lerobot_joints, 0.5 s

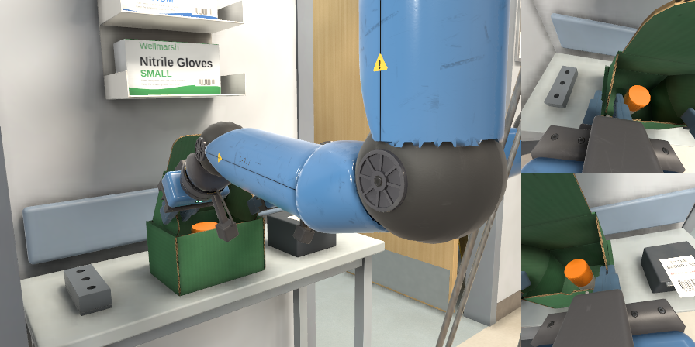R joints -39 -6 94 -58 -51 69, 523 -46 134, 89 -12 -44, -13 -99 1, 2. L joints -13 -9 105 -4 -39 4, 553 119 148, 82 -14 -56, -18 -98 -2, 24. Torso joints 781. Base. Camera -74 509 333, 71 -68 -16, -69 -72 -3
{"right_j1.pos": -38.9, "right_j2.pos": -6.4, "right_j3.pos": 94.4, "right_j4.pos": -57.5, "right_j5.pos": -50.8, "right_j6.pos": 68.8, "right_grip.pos": 2, "left_j1.pos": -12.9, "left_j2.pos": -9.3, "left_j3.pos": 104.5, "left_j4.pos": -4.4, "left_j5.pos": -39.3, "left_j6.pos": 4.0, "left_grip.pos": 26, "t1.pos": 780.8, "forward.pos": 0.0, "left.pos": 0.0, "turn_left.pos": 0.0}

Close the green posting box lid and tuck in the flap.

{"right_j1.pos": -38.8, "right_j2.pos": -6.3, "right_j3.pos": 94.2, "right_j4.pos": -57.5, "right_j5.pos": -50.7, "right_j6.pos": 68.7, "right_grip.pos": 0, "left_j1.pos": -13.8, "left_j2.pos": -14.7, "left_j3.pos": 120.1, "left_j4.pos": -3.2, "left_j5.pos": -51.4, "left_j6.pos": -4.2, "left_grip.pos": 26, "t1.pos": 780.9, "forward.pos": -0.2, "left.pos": 0.1, "turn_left.pos": 0.0}
